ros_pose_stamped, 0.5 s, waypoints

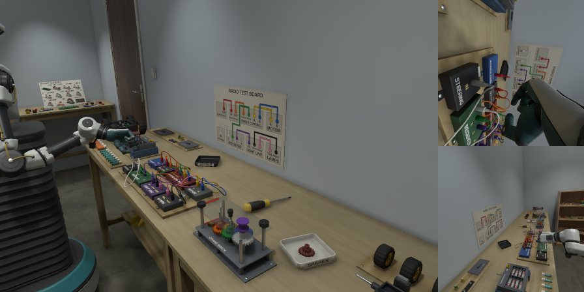R 460 -453 121, 29 -77 -57, 95 30 7, 8, tips 17 30 106, 18 64 108, 7 43 74, -10 40 66, -21 39 59. Base. Camera 82 -1684 533, 53 79 -31, 82 -57 -3
pose: {position: {x: 0.4598, y: -0.4535, z: 0.1210}, orientation: {x: 0.537, y: 0.703, z: -0.250, w: 0.394}}
gripper: {position: 0.0084}
thumb: {thumb_x: 0.0175, thumb_y: 0.0302, thumb_z: 0.1064}
index: {index_x: 0.0176, index_y: 0.0639, index_z: 0.1076}
middle: {middle_x: 0.0066, middle_y: 0.0433, middle_z: 0.0739}
ring: {ring_x: -0.0102, ring_y: 0.0403, ring_z: 0.0661}
little: {little_x: -0.0214, little_y: 0.0394, little_z: 0.0591}
base: {forward: 0.0000, left: 0.0000, turn_left: 0.000}

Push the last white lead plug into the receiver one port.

pose: {position: {x: 0.4582, y: -0.4535, z: 0.1387}, orientation: {x: 0.546, y: 0.695, z: -0.257, w: 0.392}}
gripper: {position: 0.0202}
thumb: {thumb_x: 0.0165, thumb_y: 0.0192, thumb_z: 0.1074}
index: {index_x: 0.0166, index_y: 0.0759, index_z: 0.1076}
middle: {middle_x: 0.0066, middle_y: 0.0433, middle_z: 0.0741}
ring: {ring_x: -0.0102, ring_y: 0.0404, ring_z: 0.0663}
little: {little_x: -0.0213, little_y: 0.0390, little_z: 0.0595}
base: {forward: -0.0001, left: 0.0000, turn_left: 0.000}
